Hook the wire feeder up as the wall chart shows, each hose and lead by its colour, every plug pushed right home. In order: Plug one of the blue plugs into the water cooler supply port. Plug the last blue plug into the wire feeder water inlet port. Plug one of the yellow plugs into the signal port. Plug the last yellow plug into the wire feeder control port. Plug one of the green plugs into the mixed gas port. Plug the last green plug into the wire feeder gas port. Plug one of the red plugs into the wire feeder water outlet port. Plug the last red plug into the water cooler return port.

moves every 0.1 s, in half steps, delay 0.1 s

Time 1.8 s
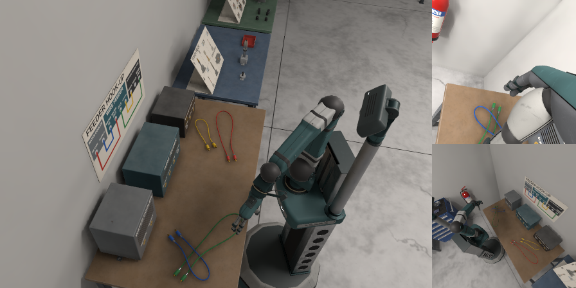C549 R538811417501600500427500432096t515488623i521606624m504606625e617731497

hold
R500496500
R500488500e500488500
R500474500e500472500
R500462500e500460500
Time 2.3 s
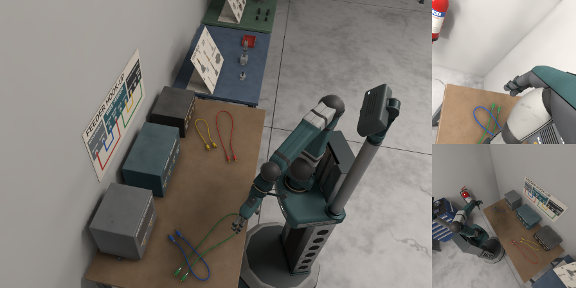C549 R538808417501600500427500432096t515488623i521606624m504606625e617728497

R500454500e502458501
R500448500e504458502
R500450500e504458502
R500454500e502458501
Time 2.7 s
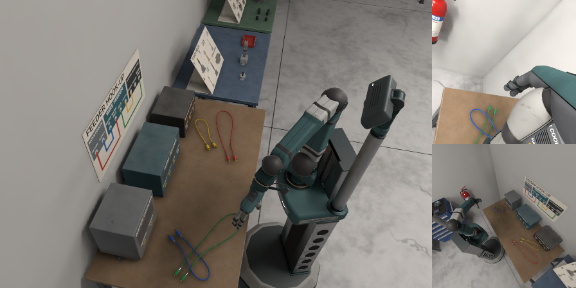C549 R538797417501600500427500432096t515488623i521606624m504606625e618719497

R500462500e500458500
R500462500e500458500
R500458500e500458500
R499458502e500458500
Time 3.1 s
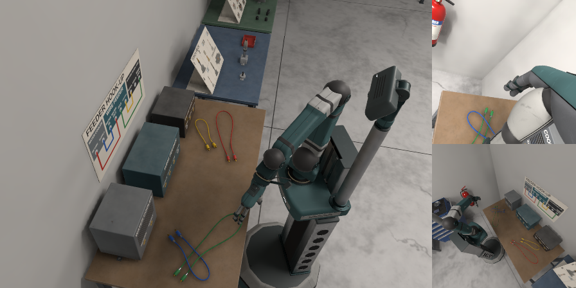C549 R538789417501600500427500432096t515488623i521606624m504606625e618710497

R499458502e500458500
R500458500e500458500
R500456500e500458500
R500458500e500458500
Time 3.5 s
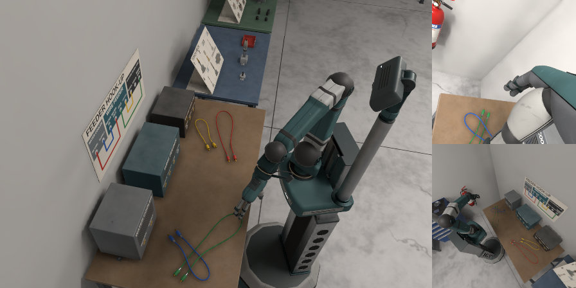C549 R538779417501600500427500432096t515488623i521606624m504606625e618701497

R500460500e500458500
R500462500e498458499
R500468500e496458498
R500480500e497466496
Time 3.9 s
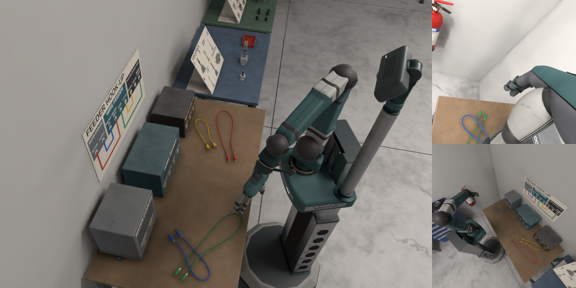C549 R538772417501600500427500432096t515488623i521606624m504606625e618694497

R500492500
hold
hold
hold
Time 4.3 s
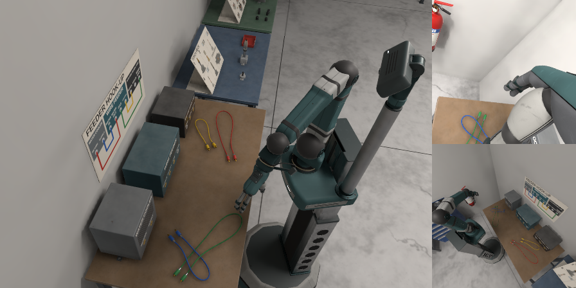C549 R538770417501600500427500432096t515488623i521606624m504606625e617690497

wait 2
Ri499500500m500491500
Ri497500500m500470494
Ri495500500m501447474
Ri495500500m502449453
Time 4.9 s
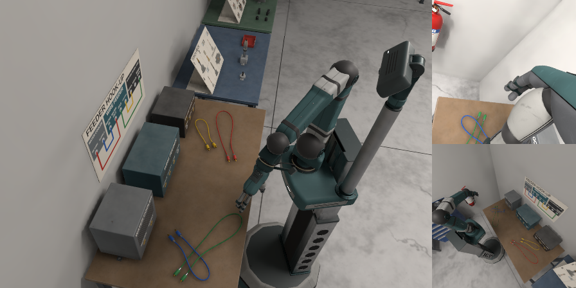C549 R538770417501600500427500432092t515488623i519606624m504586623e617690497

Rm502469457
Rm501490474
hold
hold
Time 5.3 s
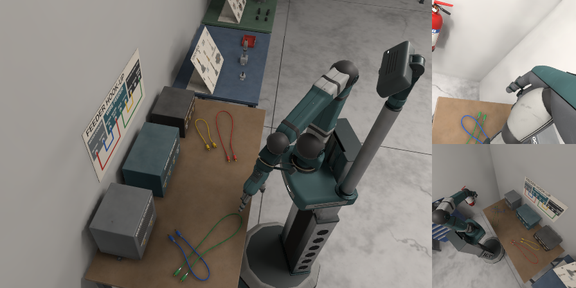C549 R538770417501600500427500432071t515488623i515605624m506544575e617690497

hold
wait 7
R478512490503496504500t500505502i500490502
R456530485505494507500t500511502i500483502
R445562505506496510500t500512501i500484501
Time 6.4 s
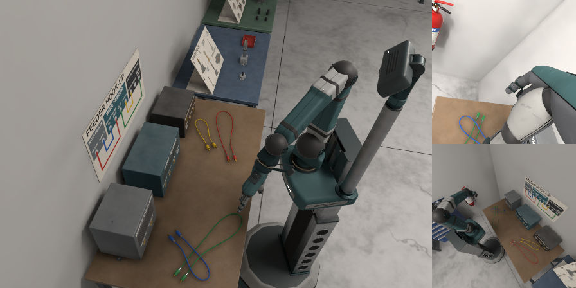C549 R535772416499600501428500431066t515490624i515600625m506543575e616690495

R444588531506498514500t500512500i500489500
R440598540508498515500i500489500
R430600533509498514500i500488500
R419604524509500512500t500503498i500489500
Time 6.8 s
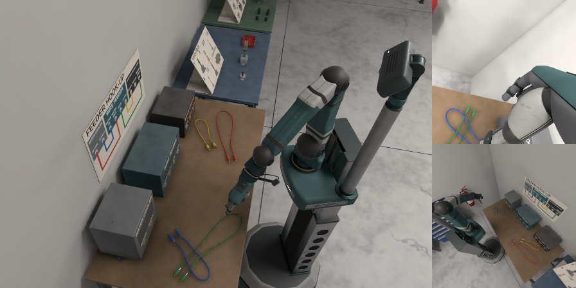C549 R520793421489599507430497429042t515504625i515580626m506543575e601689482

R417604523508500511500t500509500i500495500
R420602525507500513500t500512500i500495500
R422600526507498513500t500511500
R420602525509498512500t500510500
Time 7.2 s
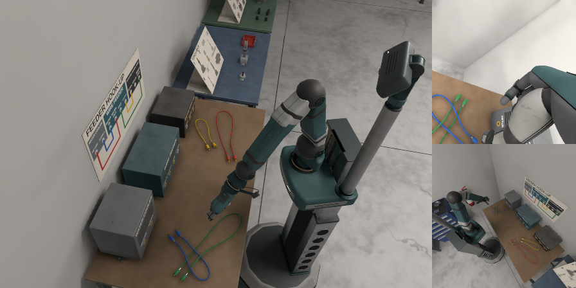C549 R503815425482597513430496429028t515515625i515573626m506543574e577695469

R420602523509498512500t500506499i501491498m500500499
R422602522509496512500t500502500i500499500m500501500
R424604523509496512500t500506499i500493499m500500499
R424604523509496512500t501515497i501487497m500500497
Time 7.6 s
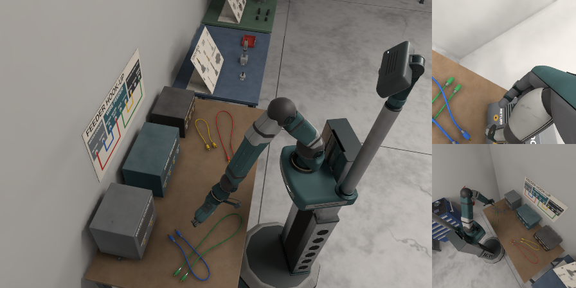C549 R486837430474595519432496426020t516521624i516569625m506544574e555709461

R424604523510496510500t499501500i499503500m500500501
R427606522510496510500t499496501i499508501
R428606520510494510500m500500502
R430606519512492511500
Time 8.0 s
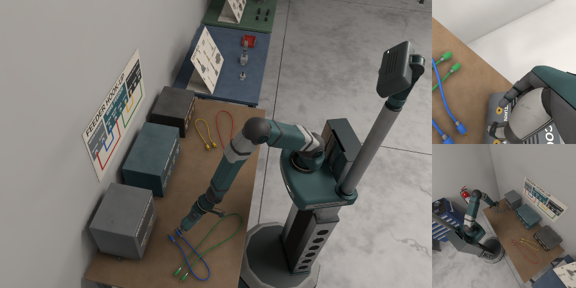C549 R470859434468591525435498424019t515523624i515571625m506544574e537730458

R436606518512492511500
R452592513510492510500
R468570508509492509500
R485538503505494507500
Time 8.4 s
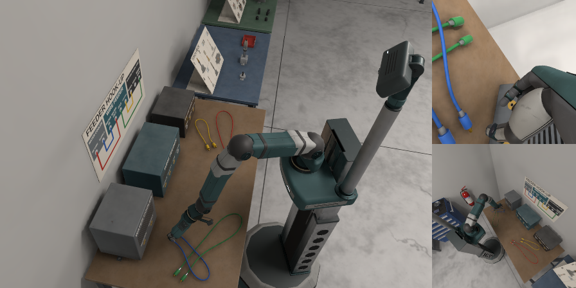C549 R459879437460587530440500420021t515522624i515572625m506543574e528750458

hold
hold
hold
R500514504501498503500
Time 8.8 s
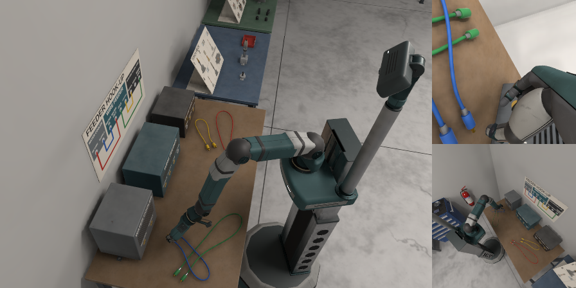C549 R459880437459586530441500419021t515522624i515572625m506543574e527752458

R497528510503498504500
R496542512503498504500
R494546511504498505500
R497542510503498504500
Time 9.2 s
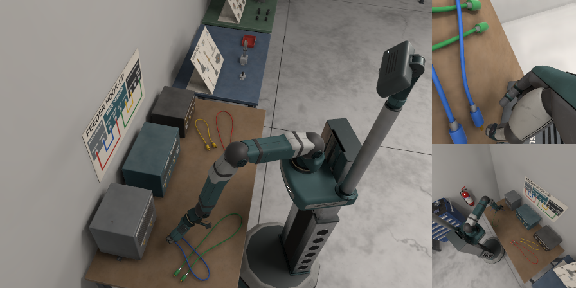C549 R458888440456584532442500418021t515522624i515572625m506543574e526760458

R499534506501498503500
R499528502
R500526500
R500520500
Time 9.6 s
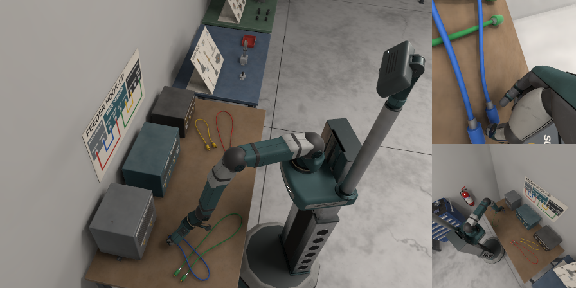C549 R457895440454583532443500418021t515522624i515572625m506543574e525767459

R502516501500500500500
hold
R500504500t501500500
hold
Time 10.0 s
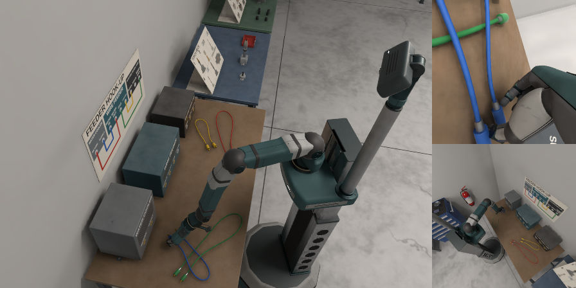C549 R457896440454583532443500418021t514522624i515572625m506543574e524768459

hold
Rt501506500i500496500
hold
Ri500495500
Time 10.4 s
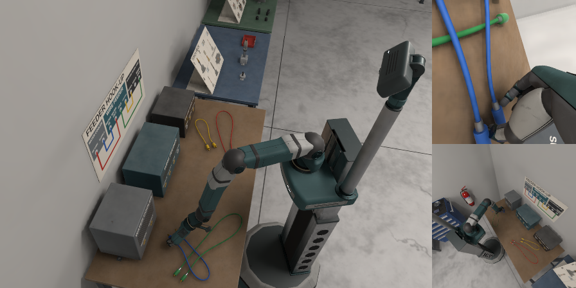C549 R457896440454583532443500418018t514524625i515570625m506543574e524768459

Rt501505500i500495500
Rt501505500i500495500
Rt501505500i500494500
Rt501506500i501493500
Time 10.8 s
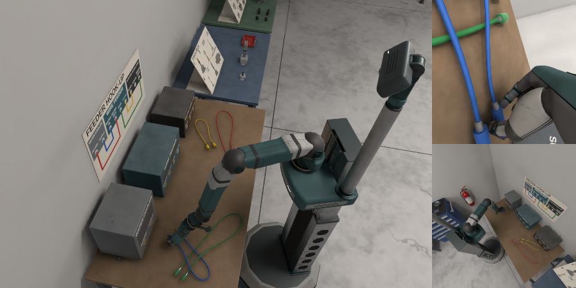C549 R457896440454583532443500418012t514528625i515567626m506543574e524768459

Rt501505500i501493500
Rt501506499i501491499
Rt501506500i502491499
Ri501491499
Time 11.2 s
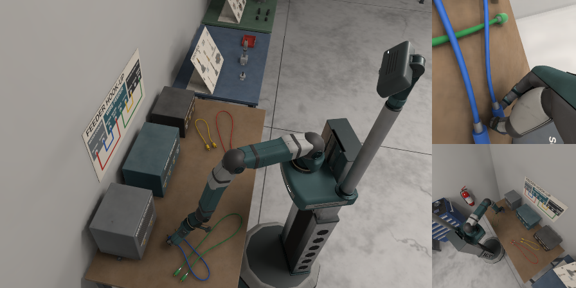C549 R457896440454583532443500418004t515534625i515563626m506543574e525768458

Rt501505498i502490497
Rt502516494i504480493m500500497
Rt503526488i505471486
R504506502t504528487i506469485m500500497
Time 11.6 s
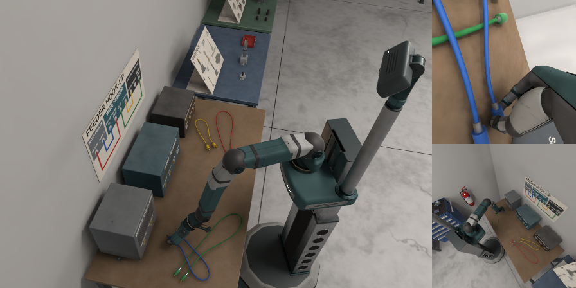C549 R457896440454583532443499418002t515535624i517561626m506543572e524768459

Rt504528487i505468485m500500497
Rm500500497
Rm500500497
Ri506469485m500500497
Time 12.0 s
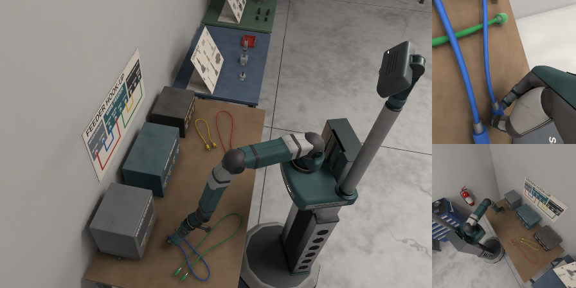C549 R457896440454583532443499418001t515536624i515561626m506544568e525768458

hold
Rm500500497
hold
Rm500500497
hold
R504500502
R504492502m500501499
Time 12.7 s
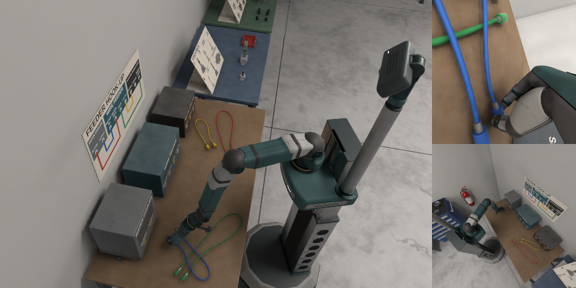C549 R457896440454583532443500418001t515536624i516561626m506544564e525768458

R501480503
R499466502t503521492i504475490m500501499
R500466500t503514496i503482494m500501499
R498472499t503512496i502484494
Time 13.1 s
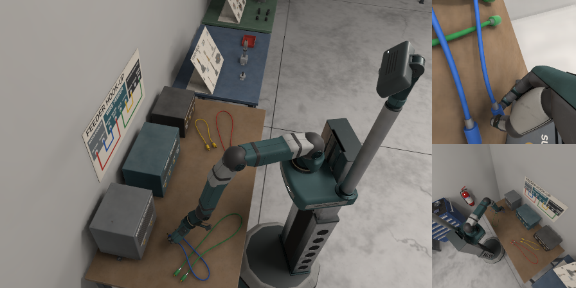C549 R458891440454583532443500418002t515535624i517561626m506545563e525764459

R500482500
Rt502514495
hold
Rt502515495i502486495
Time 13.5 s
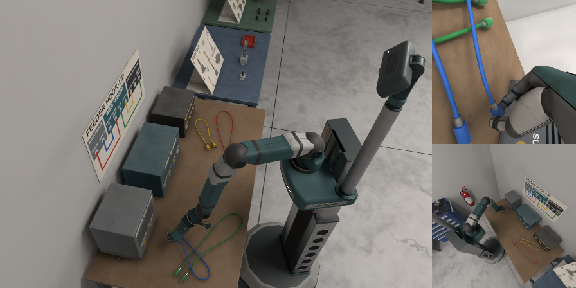C549 R458888440454583532443500418004t515533624i516560626m506546562e525760459

hold
R497490501505496498500
R491476504517488493500
R479466509527478487500
R466466516536472483500t502517495i502484495
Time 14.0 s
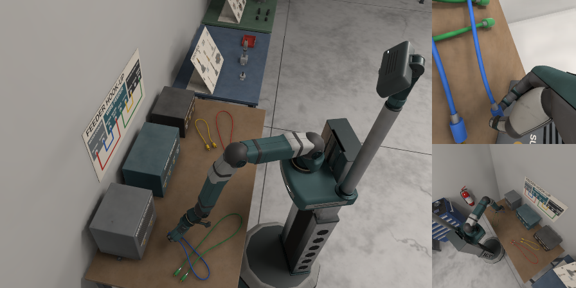C549 R456885441455582536448509415004t515534624i516560626m506546562e526756459

R456474519540466481500
R452490522539464478500t502520493i503481493
R455508521534466480500t503522492i504478491
R465526515526472482500t503524490i505475489
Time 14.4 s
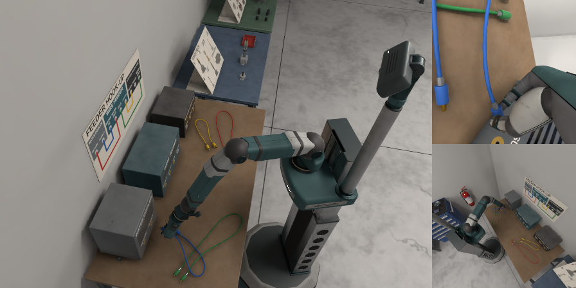C549 R448881445455577546470536412003t516535624i515560626m506545562e525756461

R479528509516482488500t503527488i505472487
R491514504t503530487i506470486
R497502501t503527489i505473488
Rt502519493i503480492
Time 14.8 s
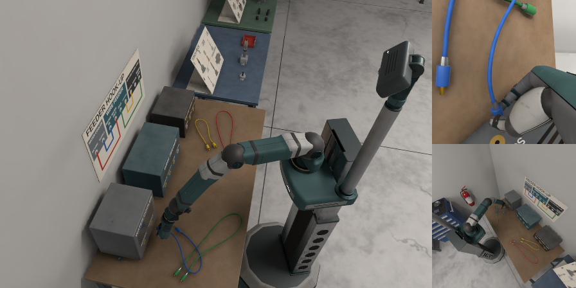C549 R443885447456575549487549414003t516535624i516560626m506546562e524765462

Rt501514495i502485495
hold
hold
hold
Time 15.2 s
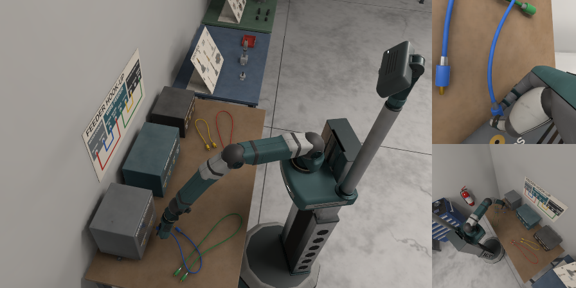C549 R443885447455575549487549414003t516534624i515560626m506545562e524765462

hold
hold
hold
hold
R501498512503498495500
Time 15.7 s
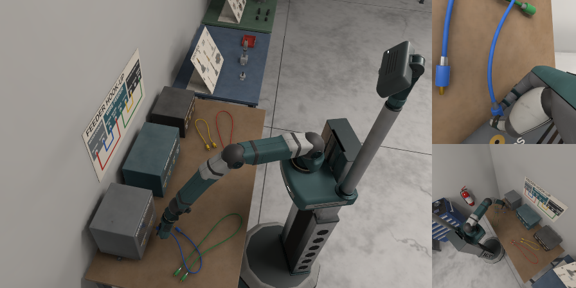C549 R443885447455575549487549414003t516534624i515561626m506545562e524765462

R499498522507496490500
R493498526507496490500
R492498523506496489500
R495498513
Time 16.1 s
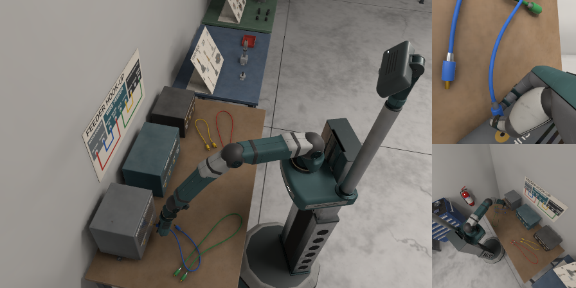C549 R442885452459575551492553416003t516534624i515561626m506545562e523766464

hold
hold
hold
hold
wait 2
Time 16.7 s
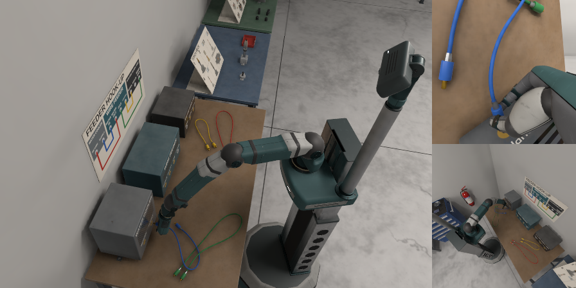C549 R442885453460576552493554416003t516534624i515561626m506545562e523767465

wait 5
Rt500514496
hold
hold
hold
hold
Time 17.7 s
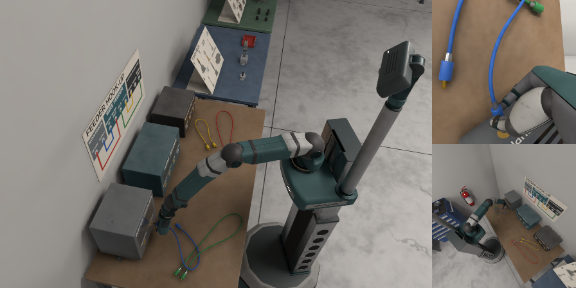C549 R442885453460576552493554416003t516534624i515561626m506545562e523767465

hold
R496500500
R491500500
R491502500
R493500501
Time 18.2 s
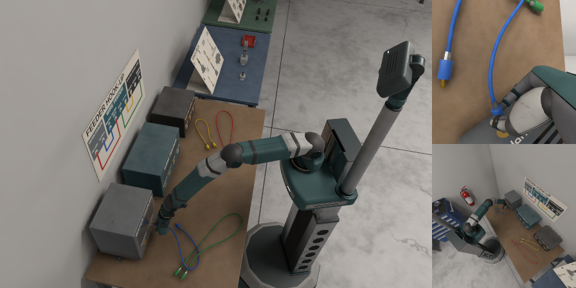C549 R441885453460576552493554416003t516534625i515561626m506545562e523768465

R494500503
R492500502
R492500502
R493500501
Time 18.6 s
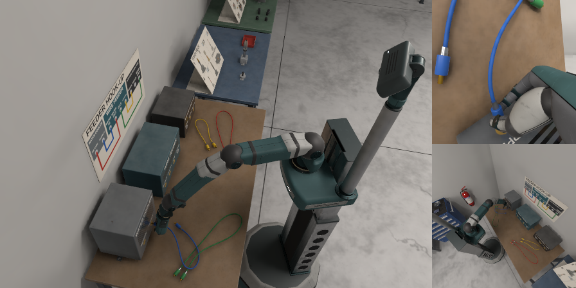C549 R439885453460575552493554416003t516534625i515561626m506545562e523769465

R493498501t499516495i503483494
Rt500519493i504480492
Rt499521492i504477491
Rt500524490i504474489
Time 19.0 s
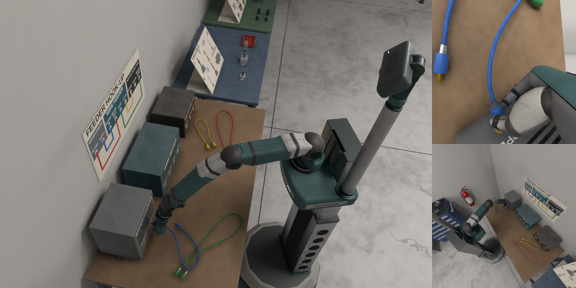C549 R439885453460575552493554416003t516535624i517560626m506546562e522770465

Rt500527488i504472487
Rt501529486i506469485
Rt501529487
hold
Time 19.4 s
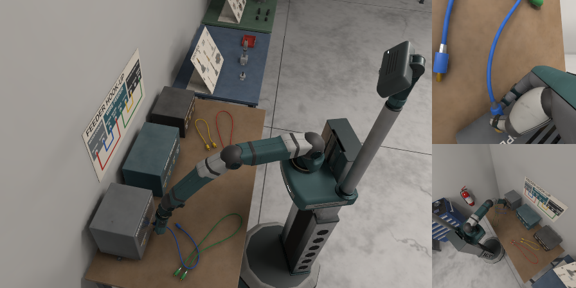C549 R439885453460575552493554416002t516535624i517560626m506546562e522770465

R495498502499502502500t502532485i506466483
R492496507497506505500t502533484i506465482
R488494509496508507500
R487494507496508507500
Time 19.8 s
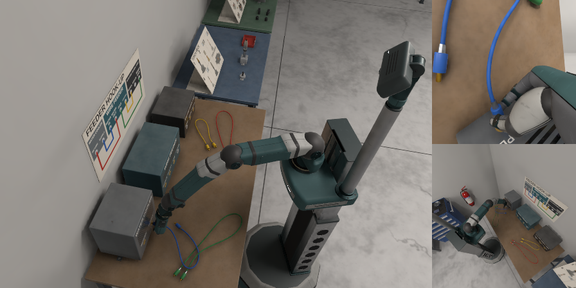C549 R438885454460575552491553416002t515535624i516560626m506545562e522770465

R486494506497506505500
R484494509497506505500
R481494510
R479494509497504505500
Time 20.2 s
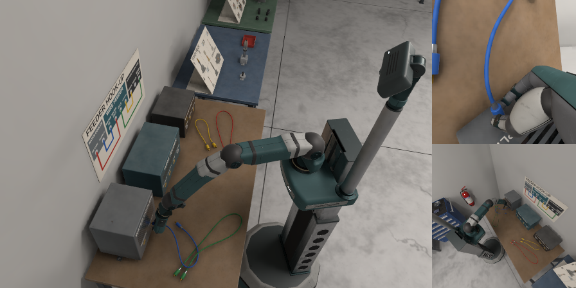C549 R437884454460576552485551415001t515537624i517561626m506546562e522769466

R478494511
R475494512
R475494512
hold
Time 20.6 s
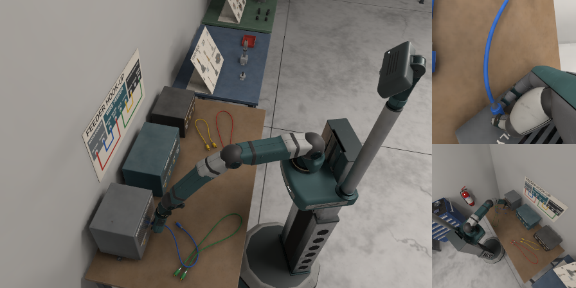C549 R436884454461576552484550415001t515537623i517561627m506546562e522770466

Rt504530485i505463480
hold
R482494508
R488496505499500502500t501516494i502479493
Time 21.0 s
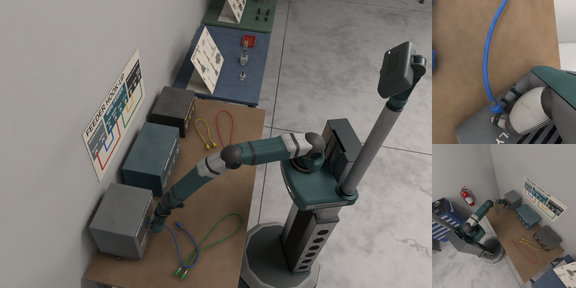C549 R436884455461576552484550415001t517538623i517562627m506546562e522771466

R499500502500500500500t499500500i500499500
R504502502t499498500i500502500
R504504500500500500500t499496500i499503499
Rt499489500i499508498m500499503
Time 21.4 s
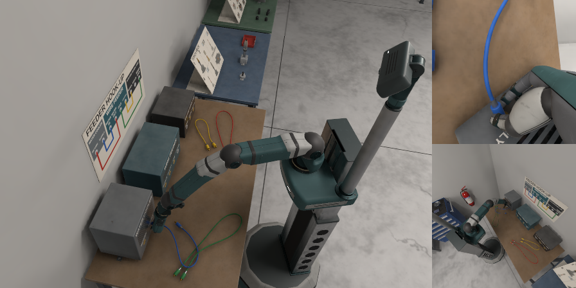C549 R436884455461576552484550415004t516536623i517565627m506546562e522770466

R503500499t499484500i498510498m500498507
R501498498t499488501i498507499m500498508
Rt500494501i499501500m500499507
R501498498m500500505
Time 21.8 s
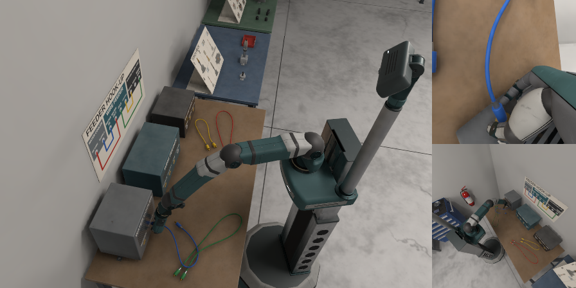C549 R436884454461576552484550415021t515522624i515574625m506543569e522770466

R501496498i500498500m500500504
R502490496
R507484492500498500500
R509478487500496500500
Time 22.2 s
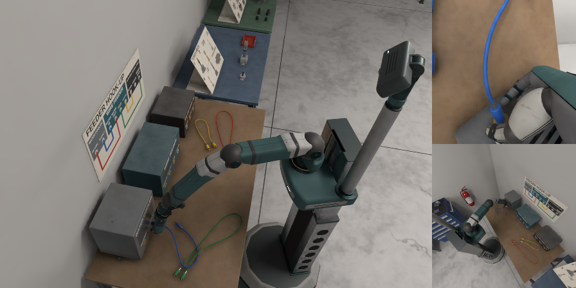C549 R437883454460576552484550415021t515521624i515572625m506543574e523767466

R510470481500496500500
R517460482
R530450487496504503500
R548450499488514509500
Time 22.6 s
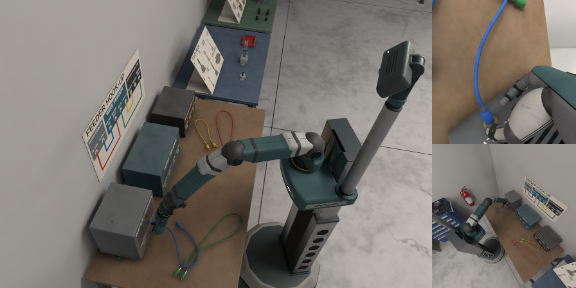C549 R439877450459576551486550415021t515521624i515572625m506543574e524761464

R565460515480528516500
R570482531472538522500
R564508541470542522500
R555532546469540520500
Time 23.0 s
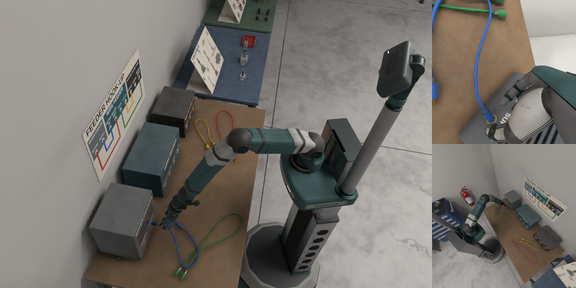C549 R453869453459578547461532414021t515521624i515572625m506543574e528742466

R548548546468540521500
R538558539471534521500
R524560527475526516500
R512548516485516510500
